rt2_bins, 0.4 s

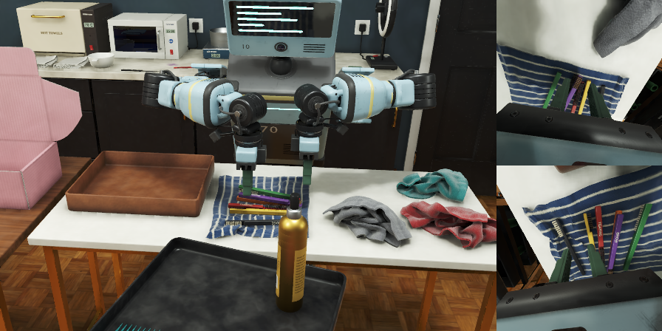R 575 -63 894, 2 0 -100, -100 0 -2, 30. L 513 87 902, 1 1 -100, 100 0 1, 33. Base. Camera 1674 39 1477, -90 -8 -43, -9 100 1

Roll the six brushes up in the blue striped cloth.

0 140 140 109 128 128 147 179 113 156 128 128 128 128 179 128 128 128
